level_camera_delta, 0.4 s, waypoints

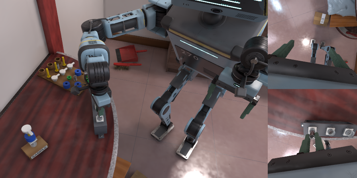R -81 687 555, 0 100 0, -46 0 89, 16. L 349 508 465, 0 100 0, -77 0 63, 110. Base. Camera 805, 6 70 71, 100 -9 0

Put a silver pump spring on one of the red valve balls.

R500505500500500500499 B500500500
